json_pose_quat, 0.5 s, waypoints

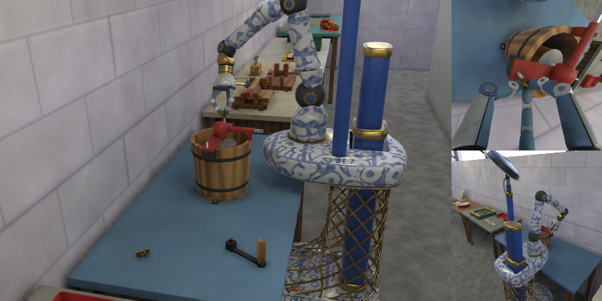R 386 47 271, -5 47 -88, 21 87 45, 6, tips 0 -12 143, 12 6 145, -7 5 143. Base. Camera -32 1632 814, 23 -89 -40, -97 -24 -2
{"arm": {"position": [0.386, 0.047, 0.271], "rotation": [0.050, -0.096, -0.965, -0.241], "gripper": 0.006, "thumb": [0.000, -0.012, 0.143], "index": [0.012, 0.006, 0.145], "middle": [-0.007, 0.005, 0.143]}, "base": [0.000, 0.000, 0.000]}

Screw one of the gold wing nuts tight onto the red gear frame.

{"arm": {"position": [0.386, 0.048, 0.259], "rotation": [0.050, -0.097, -0.965, -0.238], "gripper": 0.000, "thumb": [0.000, -0.005, 0.139], "index": [-0.001, -0.002, 0.136], "middle": [0.003, -0.002, 0.136]}, "base": [0.000, -0.001, 0.000]}
